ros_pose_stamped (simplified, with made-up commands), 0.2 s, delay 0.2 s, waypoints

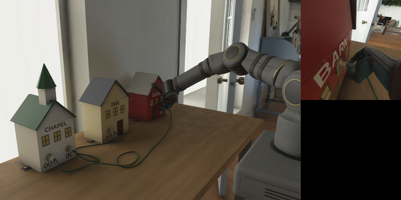R 666 -286 794, 61 -9 -79, -14 -99 0, 2, tips 9 28 90, 15 46 92, 6 38 52. Base. Camera 16 754 1181, 55 -79 -27, -82 -57 0
pose: {position: {x: 0.6659, y: -0.2863, z: 0.7937}, orientation: {x: 0.943, y: -0.064, z: 0.326, w: 0.023}}
gripper: {position: 0.0018}
thumb: {thumb_x: 0.0092, thumb_y: 0.0279, thumb_z: 0.0898}
index: {index_x: 0.0155, index_y: 0.0460, index_z: 0.0923}
middle: {middle_x: 0.0055, middle_y: 0.0385, middle_z: 0.0523}
base: {forward: 0.0000, left: 0.0000, turn_left: 0.000}

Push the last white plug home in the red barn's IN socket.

pose: {position: {x: 0.6659, y: -0.2860, z: 0.7947}, orientation: {x: 0.944, y: -0.058, z: 0.325, w: 0.023}}
gripper: {position: 0.0000}
thumb: {thumb_x: 0.0173, thumb_y: 0.0494, thumb_z: 0.0752}
index: {index_x: 0.0215, index_y: 0.0227, index_z: 0.0714}
middle: {middle_x: 0.0056, middle_y: 0.0385, middle_z: 0.0524}
base: {forward: 0.0002, left: -0.0008, turn_left: 0.000}
